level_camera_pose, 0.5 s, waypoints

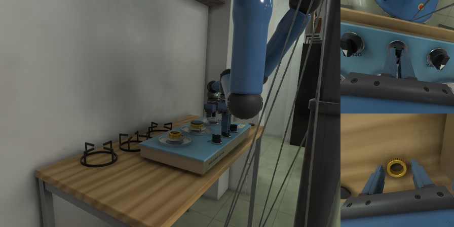R 262 372 1446, 0 100 0, -55 0 -83, 58. L 249 288 1011, 0 100 0, -56 0 -83, 11. Base. Camera 394, 0 22 98, 100 -2 0
R566593612500600500445500417058 L562572503500600500444500417011 B500500500

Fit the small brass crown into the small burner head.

R566594612500600500445500417033 L562573503500600500444500417000
